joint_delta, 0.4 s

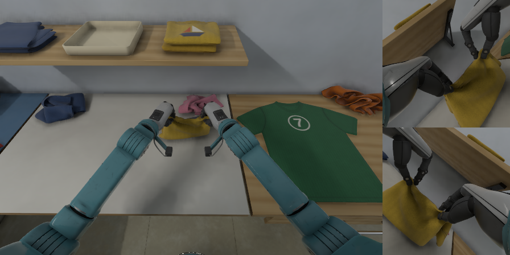R joints 24 13 -35 95 -7 -33 29, 587 -53 128, 58 21 -79, 74 27 61, 3, tips 16 34 126, 23 50 126, 4 54 127. L joints 22 13 -31 96 -4 -32 24, 588 70 128, 58 -21 -79, -74 26 -62, 0, tips 13 -35 125, 18 -50 125, 5 -51 126. Torso joints 353. Base. Head 0 50. Camera 130 0 605, 65 0 -76, 0 -100 0

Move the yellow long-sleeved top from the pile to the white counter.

R428494513518450536507497t502525491i496487494m500490495 L430491512514454540504499t504477491i502516493m500508495 B500500500 E500499
